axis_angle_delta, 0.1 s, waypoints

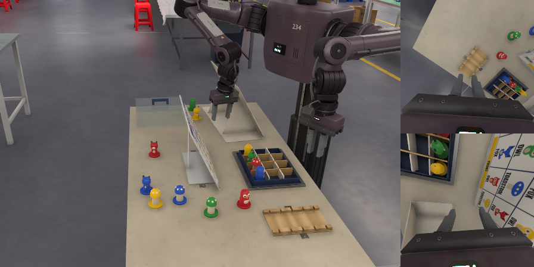R 300 -168 175, 0 -14 -99, 98 -22 3, 56. L 437 382 312, 0 -1 -100, 5 -100 1, 20. Base. Camera 1290 904 840, -56 -69 -46, -78 62 3

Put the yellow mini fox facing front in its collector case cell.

right position: 0.9 -8.8 -0.5; rotation: 0.29 -0.14 -0.95 5.8
left position: 0.0 0.1 0.0; rotation: 0.71 -0.69 0.12 0.7
base: 0.0 0.0 0.0
